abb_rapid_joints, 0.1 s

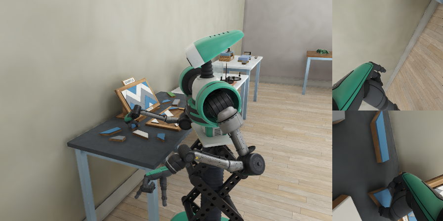R joints 5 12 14 103 -31 -80 6, 407 -507 21, -33 -51 -79, 84 -55 0, 28, tips 15 17 124, 15 75 125, 6 44 66, -9 40 58, -21 40 53. L joints -27 18 35 137 33 -64 -53, 360 436 113, 33 55 -76, -86 51 0, 72, tips 15 12 123, 15 -105 124, 6 -43 74, -10 -40 66, -22 -39 60. Torso joints 324. Base. Camera 398 1249 773, -12 -93 -35, -99 14 -3
T_ROB_R: MoveAbsJ [5.0,12.2,14.5,102.6,-31.2,-79.9,5.5], vmax, fine, tool0;
T_ROB_R: g_MoveTo 27.7;
T_ROB_R: Set_thumb [15.0,16.6,124.3];
T_ROB_R: Set_index [14.7,75.0,125.4];
T_ROB_R: Set_middle [6.4,43.6,65.6];
T_ROB_R: Set_ring [-9.4,40.2,58.3];
T_ROB_R: Set_little [-21.1,39.8,52.8];
T_ROB_L: MoveAbsJ [-26.5,18.3,34.9,137.5,33.4,-63.8,-53.4], vmax, fine, tool0;
T_ROB_L: g_MoveTo 71.6;
T_ROB_L: Set_thumb [15.1,12.3,123.0];
T_ROB_L: Set_index [15.0,-105.4,123.6];
T_ROB_L: Set_middle [6.1,-43.2,74.4];
T_ROB_L: Set_ring [-9.8,-40.2,66.0];
T_ROB_L: Set_little [-21.6,-38.8,60.0];
Set_torso [324.4];
Set_base [0.0,0.0,0.0];

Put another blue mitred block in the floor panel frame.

T_ROB_R: MoveAbsJ [5.4,12.3,14.6,104.1,-31.0,-81.4,4.4], vmax, fine, tool0;
T_ROB_R: g_MoveTo 12.9;
T_ROB_R: Set_thumb [16.9,36.2,120.5];
T_ROB_R: Set_index [17.4,55.1,120.5];
T_ROB_R: Set_middle [6.4,43.6,63.7];
T_ROB_R: Set_ring [-10.4,41.2,57.2];
T_ROB_R: Set_little [-21.0,40.6,51.5];
T_ROB_L: g_MoveTo 71.5;
T_ROB_L: Set_thumb [15.0,11.9,123.1];
T_ROB_L: Set_index [14.9,-105.7,124.2];
T_ROB_L: Set_middle [6.1,-43.2,74.3];
T_ROB_L: Set_ring [-9.9,-40.3,65.9];
T_ROB_L: Set_little [-21.2,-38.8,60.3];
Set_base [-0.1,0.0,0.0];
